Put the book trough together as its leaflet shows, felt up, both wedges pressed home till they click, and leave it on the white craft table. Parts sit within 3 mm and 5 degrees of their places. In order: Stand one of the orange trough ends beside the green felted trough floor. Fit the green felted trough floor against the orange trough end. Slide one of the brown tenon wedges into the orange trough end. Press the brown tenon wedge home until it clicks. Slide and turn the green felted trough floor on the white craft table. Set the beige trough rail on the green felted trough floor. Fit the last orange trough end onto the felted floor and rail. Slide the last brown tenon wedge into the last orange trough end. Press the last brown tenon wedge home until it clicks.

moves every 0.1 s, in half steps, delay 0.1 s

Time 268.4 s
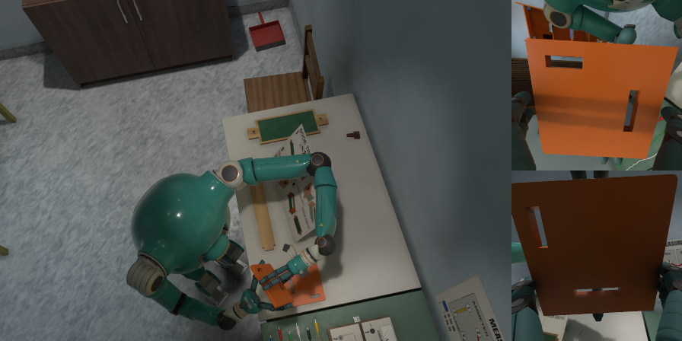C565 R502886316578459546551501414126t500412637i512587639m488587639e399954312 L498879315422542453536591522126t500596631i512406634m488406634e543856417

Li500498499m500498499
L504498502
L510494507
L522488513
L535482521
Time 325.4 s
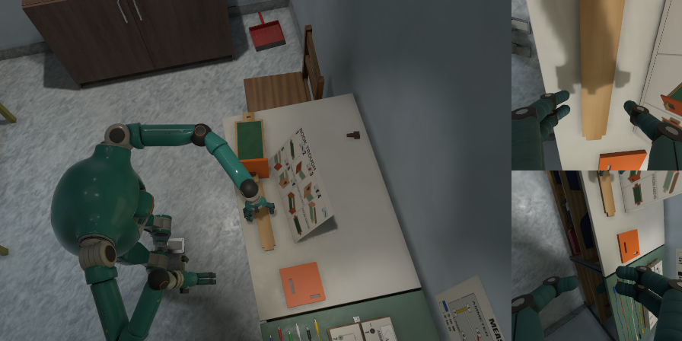C565 R437903324553584513585447498047t500468630i512532630m488531630e367895267 L488943402512599490598490519078t500548645i512453647m488453647e430876464

L516510496502498516500
hold
L502502502502500500500
L502500502
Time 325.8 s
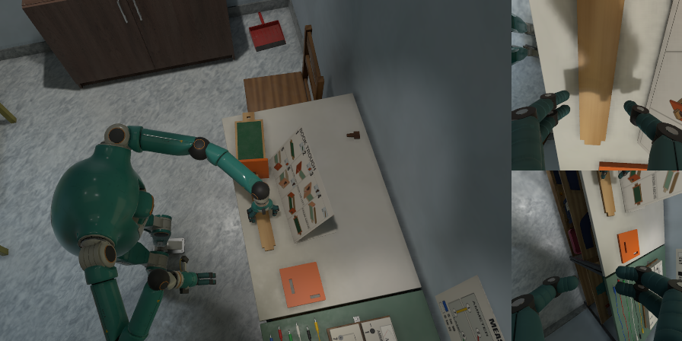C565 R437903323553584514585447498047t500468630i512532630m488531630e367895267 L490945401501600491598500519078t500548645i512453647m488453647e429879450

hold
hold
hold
L500500502
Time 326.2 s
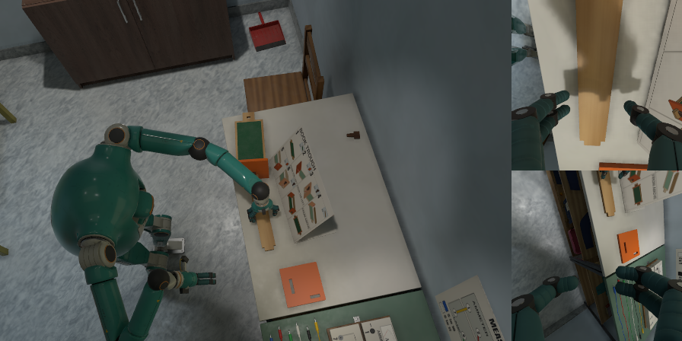C565 R437903323553584514585447498047t500468630i512532630m488531630e367895267 L490945401502600492598500519078t500548645i512453647m488453647e429878450

hold
hold
L498512502
L496526502
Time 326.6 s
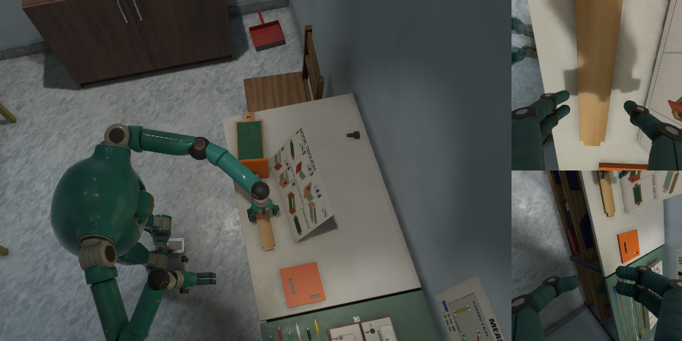C565 R437903324553584514585447498047t500468630i512532630m488531630e367895267 L490946402502600492598500519078t500548645i512453647m488453647e429879450

L496538502
L496540500
L498534500
L500522498
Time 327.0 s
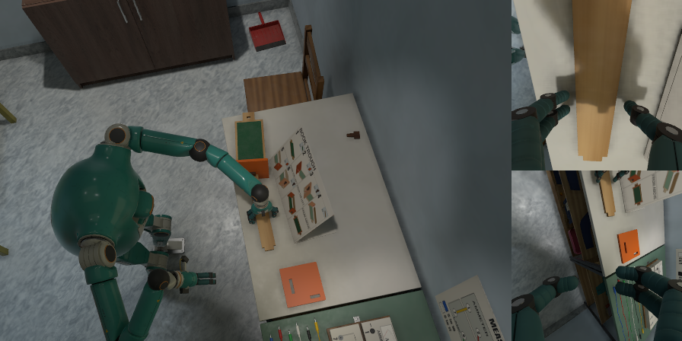C565 R437903324553584514585447498047t500468630i512532630m488531630e367895267 L489954402502600492598500519078t500548645i512453647m488453647e428883450

L500512498
hold
hold
Lt500495500i500505501m500504500
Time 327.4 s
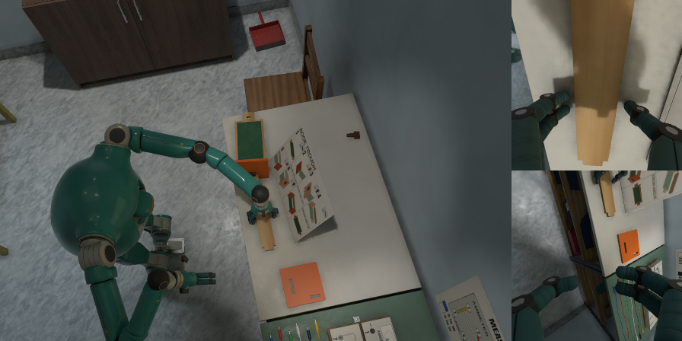C565 R437903324553584514585447498047t500468630i512532630m488531630e367895267 L489955402501600492598500519078t500548645i512454646m488453647e428884449

Lt500487500i500513501m500512500
hold
Lt500489500m500512500
Lt500500499i500512500m500512500
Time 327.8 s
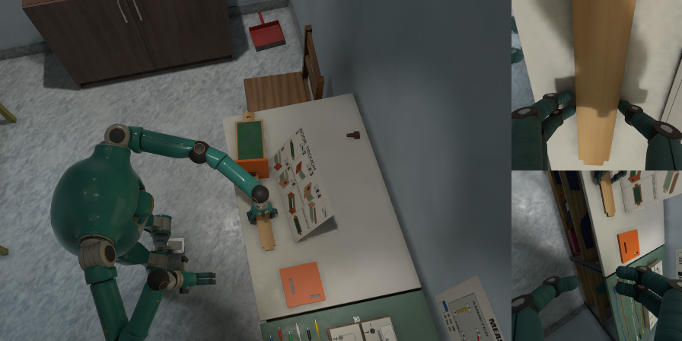C565 R437903324553584514585447498047t500468630i512532630m488531630e367895267 L489954402501600492598501519061t500538646i512458647m488463647e428884449

Lt500502500i500512500m500500499
Li500512500m500499499
Li500512500
Li500512500
L504508502500500498500i500512500
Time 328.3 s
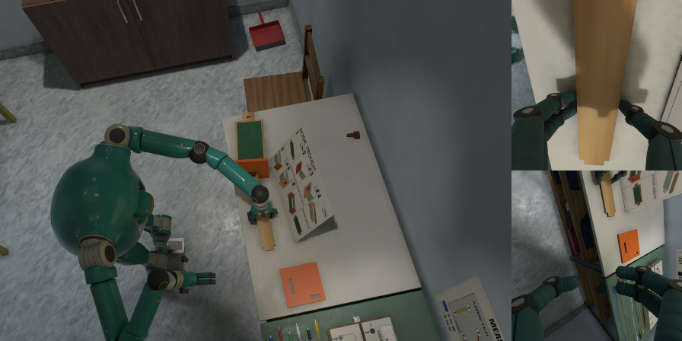C565 R437903324553584514585447498047t500468630i512532630m488531630e367895267 L488954401501600492598501519060t500540646i512464647m488464646e428884448

Li500501500
Lt500489498i500508498m500508499
Lt500478495i500516496m500516497
Lt500472492i500523494m500521495
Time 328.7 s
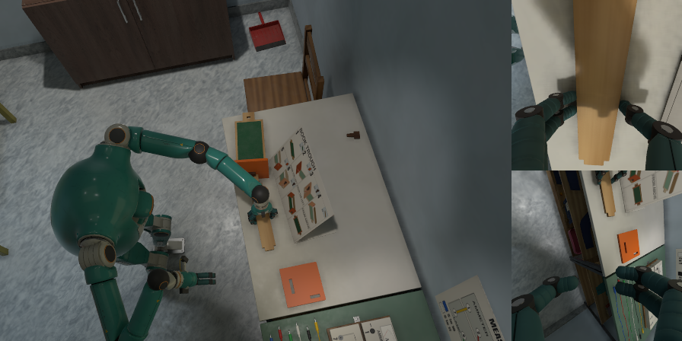C565 R437903324553584514585447498047t500468630i512532630m488531630e367895267 L489955401501600492598501519056t500538645i512465646m488465646e428884448

Li500523495
Lt500473492i500524495m500522495
Lt500473493
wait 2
L502504498
L502500492
L498496478
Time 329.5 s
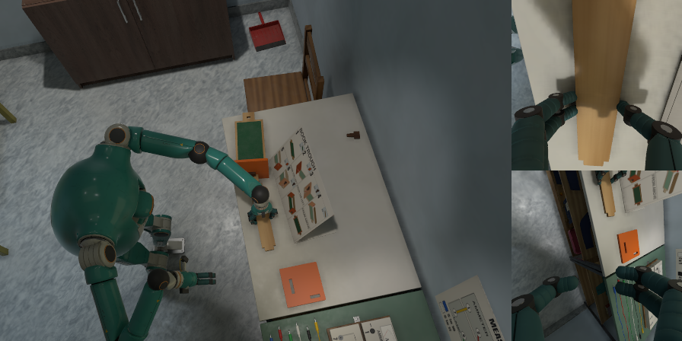C565 R437903324553584514585447498047t500468630i512532630m488531630e367895267 L489955401501600492598501519054t500537645i512466646m488466646e428884448

L492490466
L486480458
L482470456
L480452460498502498500
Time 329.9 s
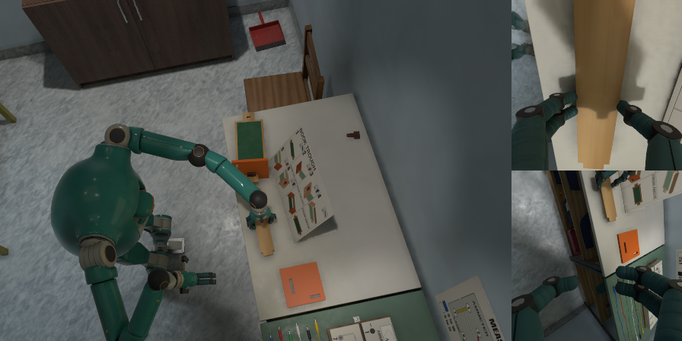C565 R437903323553584514585447498047t500468630i512532630m488531630e367895267 L487952394502600492598500519054t500537645i512466646m488466646e427883444

L480434474496508496500
L480416492494514492500
L478406504492520488500
L476400514492526486500
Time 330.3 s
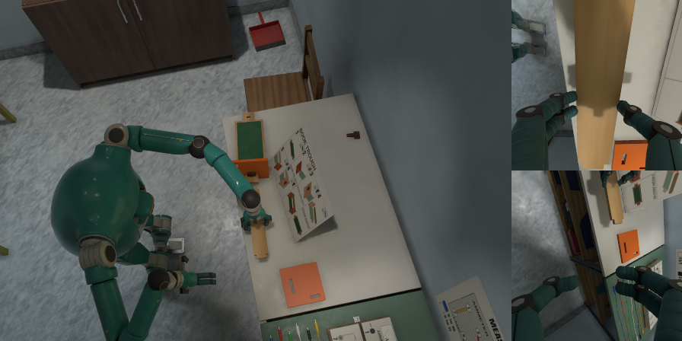C565 R437903324553584514585447498047t500468630i512532630m488531630e367895267 L482933389507599487599494509054t500537645i512466646m488466646e430872454

L476398518490528486500
L476396518490530486500
L476400518490530486500
L476398520490528486500
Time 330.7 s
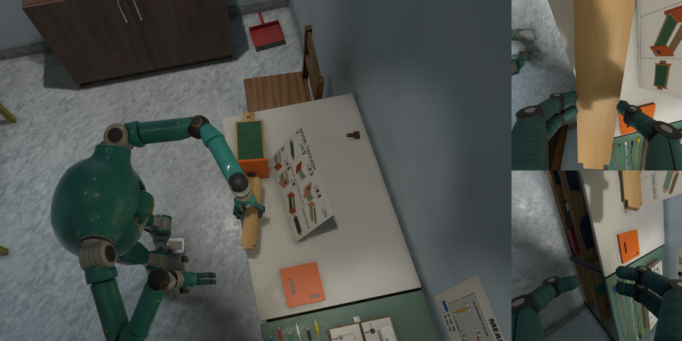C565 R437903324553584514585447498047t500468630i512532630m488531630e367895267 L476911393515596477598482488054t500537645i512466646m488466646e429861470

L478400520488528484500
L480402520486530482500
L486414524484530482500
L500430530478528476500
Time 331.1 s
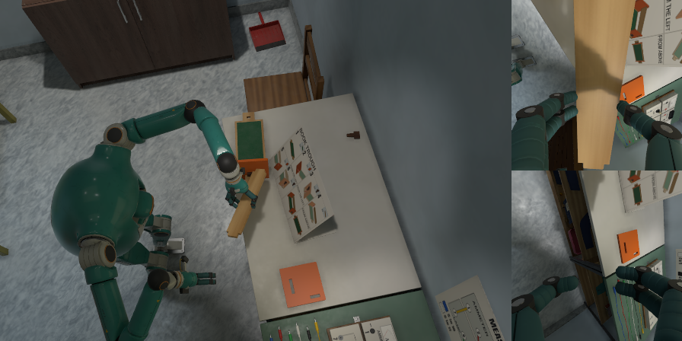C565 R437903324553584514585447498047t500468630i512532630m488531630e367895267 L473892397521592466591469472054t500537645i512466646m488466646e426856479

L512446536472528472500
L522462542466528468500
L528468544460528466500
L530472546458530466500
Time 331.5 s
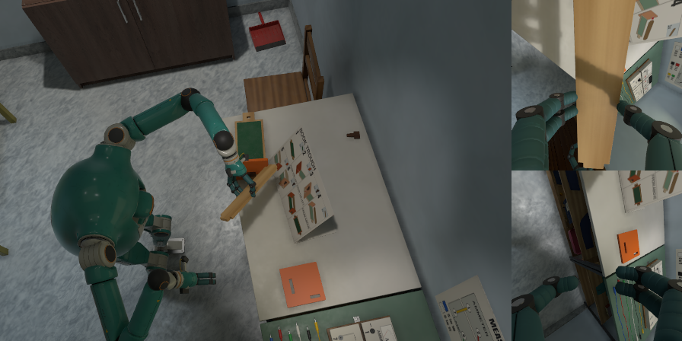C565 R437903324553584514585447498047t500468630i512532630m488531630e367896267 L477880405530572438571439464054t500537645i512466646m488466646e419861500

L529474548460528466500
L519482556464518466500
L505488566468510468500
L487496582474500472500
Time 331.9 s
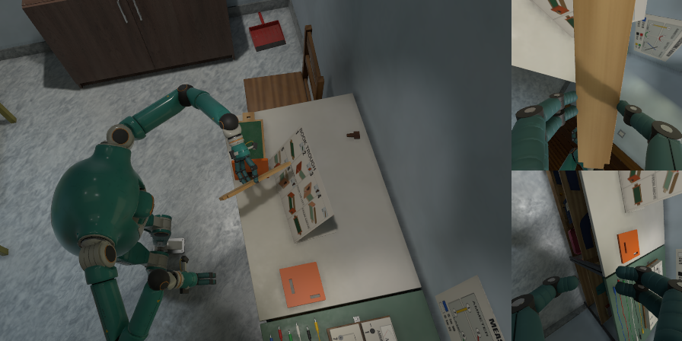C565 R437903323553584514585447498047t500468630i512532630m488531630e367896267 L480875417534544417548416475054t500537645i512466646m488466646e409875514

L475502592476490476500
L467506596478486478500e399526579
L467510594480486478500e397522569
L469508590480486480500e401518557
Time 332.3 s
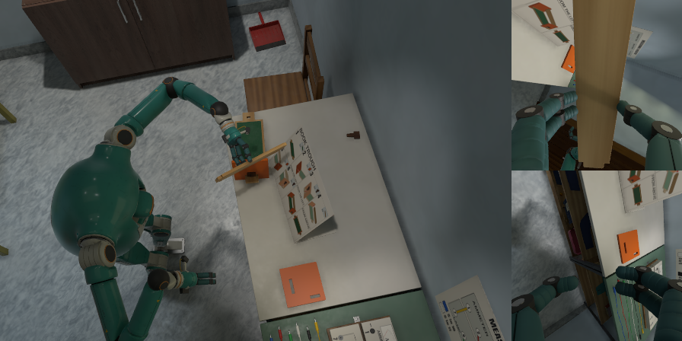C565 R437902324553584514585447498047t500468630i512532630m488531630e367895267 L475875435546525415535407491054t500537645i512466646m488466646e394880527

L471512584480486482500e408524543
L471508582480486480500e410544531
L471508586480486480500e414574517
L469510592480486480500
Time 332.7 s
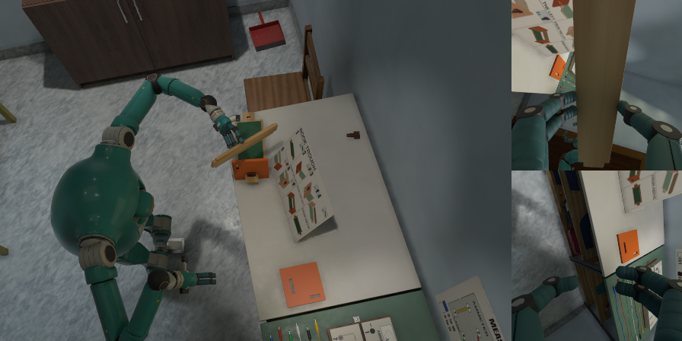C565 R437903323553584514585447498047t500468630i512532630m488531630e367895267 L468877456559503419518402510054t500537645i512466646m488466646e368890538

L467510594480484478500
L465518594482480480500
L465532586488474486500
L463550574494464492500
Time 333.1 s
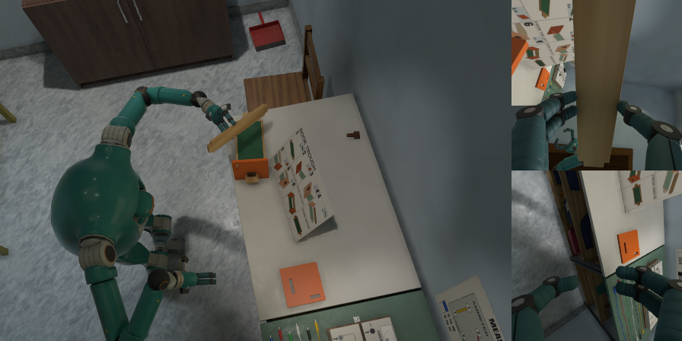C565 R437903324553584514585447498047t500468630i512532630m488531630e367895267 L460881477570485430502403523054t500537645i512466646m488466646e349910535

L461566558502456500500
L461578550510450504500
L460582546512446506500
L462582546512446508500
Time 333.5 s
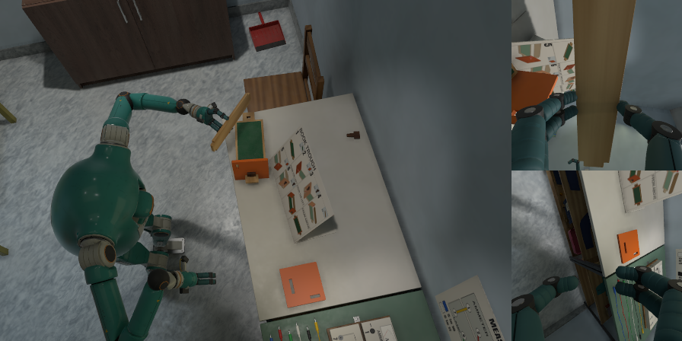C565 R437903324553584514585447498047t500468630i512532630m488531630e367895267 L453894488589488455496402518054t500537645i512466646m488466646e332912533

L462582546512446508500
L463584546512444508500
L463584546512444510500
L470578538512450510500
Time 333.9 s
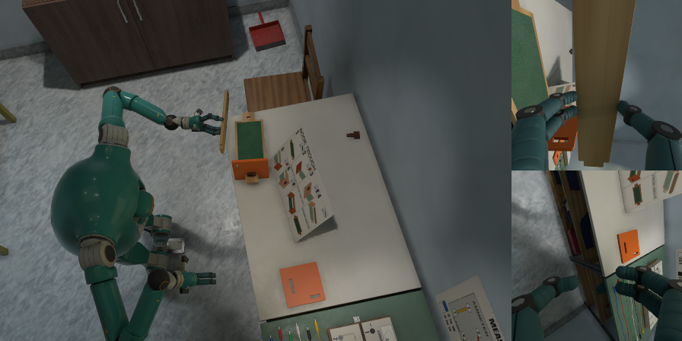C565 R437903324553584514585447498047t500468630i512532630m488531630e367895267 L444915500600497499497400506054t500537645i512466646m488466646e320903534

L486570522510462506500
L504558502506476504500
L522544484
L528530474
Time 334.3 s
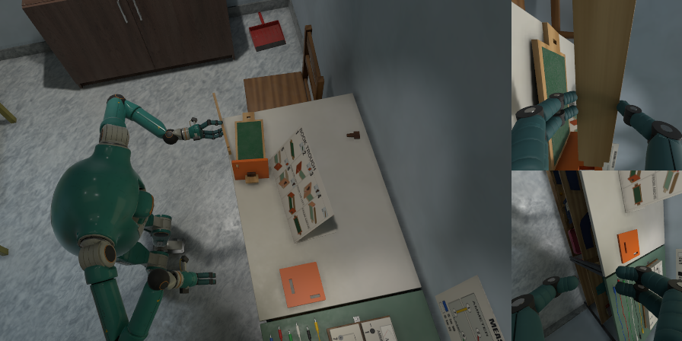C565 R437903324553584514585447498047t500468630i512532630m488531630e367895267 L444928502598500519500400501054t500537645i512466646m488466646e323915530

L524520476
L516510484500502500500
hold
hold
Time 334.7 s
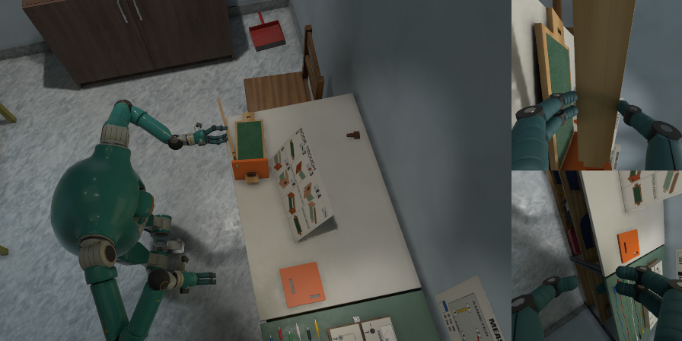C565 R437903324553584514585447498047t500468630i512532630m488531630e367895267 L447931499598500518500400501054t500537645i512466646m488466646e327919528

L500500498
hold
hold
hold
L502498488502498500500
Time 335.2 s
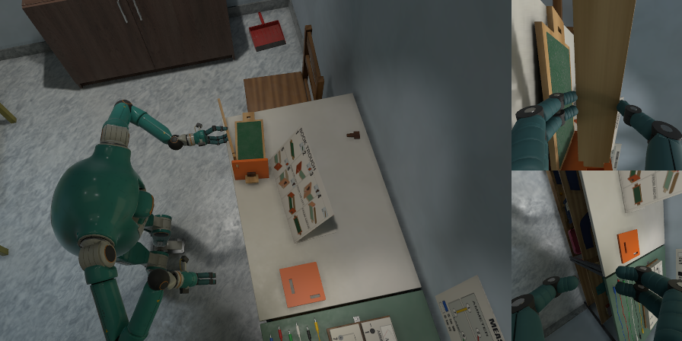C565 R437903324553584514585447498047t500468630i512532630m488531630e367895267 L447931498598500518500400501054t500537645i512466646m488466646e327919528

L506498476502494500500
L508496470500494500500
L506498470500494500500
L502498482
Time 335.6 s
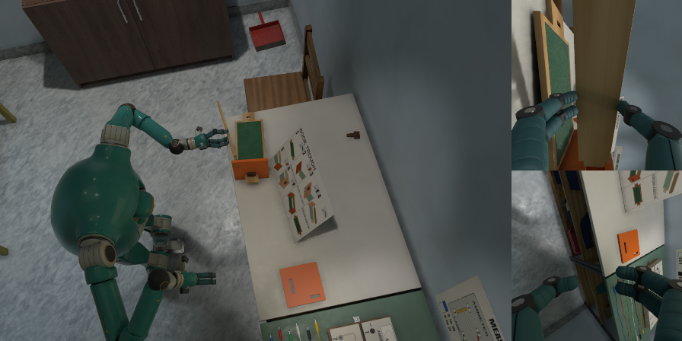C565 R437903324553584514585447498047t500468630i512532630m488531630e367895267 L449931493598500522500400501054t500537645i512466646m488466646e331925524

hold
hold
hold
hold
L504500490
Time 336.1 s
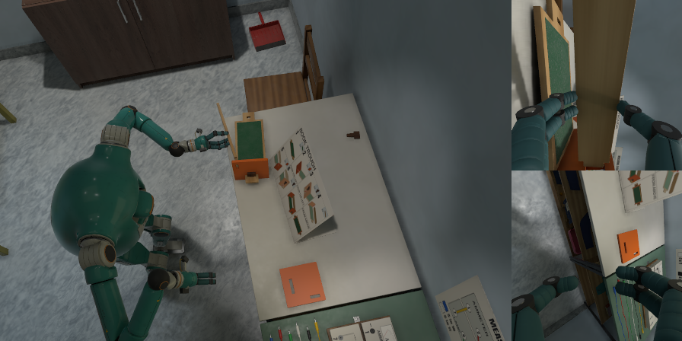C565 R437903324553584514585447498047t500468630i512532630m488531630e367895267 L449930492597500523500400501054t500537645i512466646m488466646e332926524

L506498482
L500494484
L492490492
L500494498500506500500
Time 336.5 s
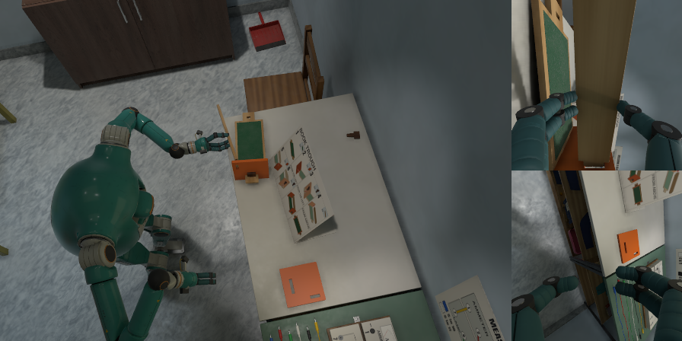C565 R437903324553584514585447498047t500468630i512532630m488531630e367895267 L449930489597500523500400501054t500537645i512466646m488466646e333927523

L512498504500514500500
L520500506500518500500
L522500504498518500500
L520500504498518498500
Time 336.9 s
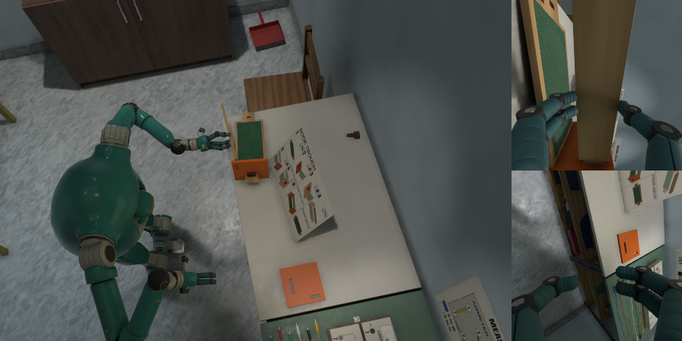C565 R437903324553584514585447498047t500468630i512532630m488531630e367895267 L452929490599500511500400501054t500537645i512466646m488466646e334922527

L520504502496518498500
L520504500496518498500
L520504498496516498500
L516506494494512500500
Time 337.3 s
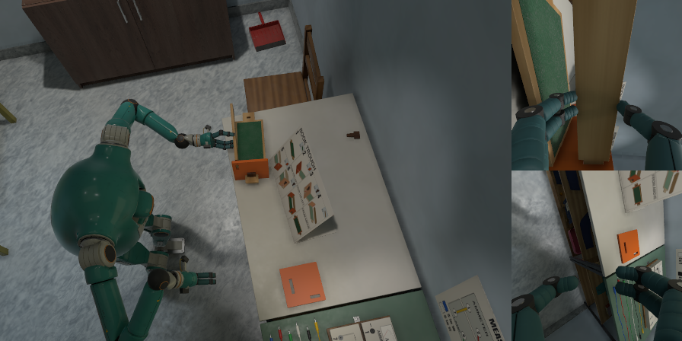C565 R437903324553584514585447498047t500468630i512532630m488531630e367895267 L457931490600499498499400504054t500537645i512466646m488466646e335919529

L510508492492506500500
L504506488
L500502486498500500500
L500498490
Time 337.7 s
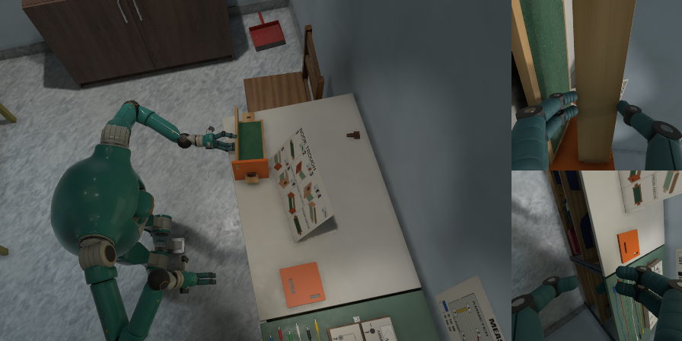C565 R437903324553584514585447498047t500468630i512532630m488531630e367895267 L458932487600499495499400508054t500537645i512466646m488466646e336921528

hold
hold
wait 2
L500506498496500500500
L500512500490500500500
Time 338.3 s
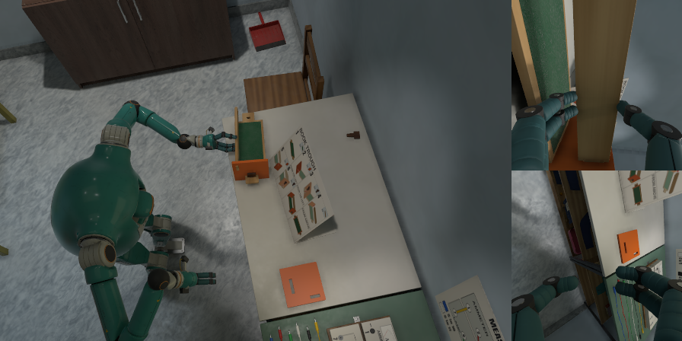C565 R437903324553584514585447498047t500468630i512532630m488531630e367895267 L458932487600499495500400509054t500537645i512466646m488466646e336922527

L500518502484500498500
L500522504482500498500
L500520506484500498500
L500516504488500498500t500479496i500518497m500517497
